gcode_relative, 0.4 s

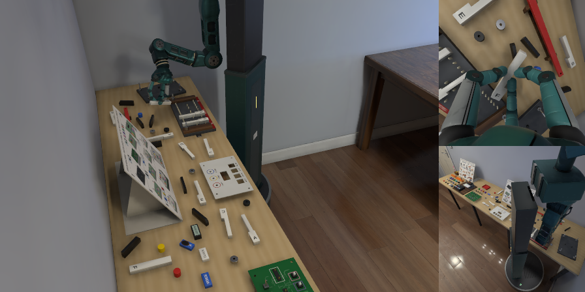R 218 253 111, 14 34 -93, 96 -28 4, 13, tips 0 -18 152, 12 7 150, -12 7 150. Base. Camera -791 1507 954, 39 -72 -58, -89 -46 -3

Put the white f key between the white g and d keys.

G91 G1 X-92.2 Y-33.9 Z-25.1 A-16.8 B9.4 C-17.2 S0.0
